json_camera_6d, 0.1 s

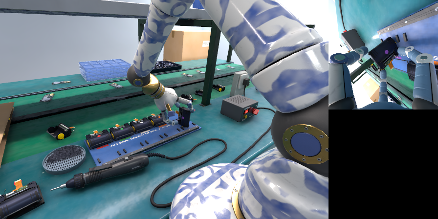R 70 12 721, 60 48 64, -78 19 59, 77, tips 0 -47 146, 40 23 146, -40 24 147. Base. Camera 399, 3 -90 -44
{"arm": {"position": [0.070, 0.012, 0.721], "rotation": [-0.160, 0.856, -0.491, -0.782, 0.193, 0.592], "gripper": 0.077, "thumb": [0.000, -0.047, 0.146], "index": [0.040, 0.023, 0.146], "middle": [-0.040, 0.024, 0.147]}, "base": [0.000, 0.000, 0.000]}

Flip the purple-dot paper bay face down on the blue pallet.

{"arm": {"position": [0.072, 0.013, 0.722], "rotation": [-0.160, 0.856, -0.491, -0.783, 0.192, 0.591], "gripper": 0.080, "thumb": [0.000, -0.048, 0.146], "index": [0.042, 0.024, 0.146], "middle": [-0.041, 0.024, 0.147]}, "base": [0.000, 0.000, 0.000]}
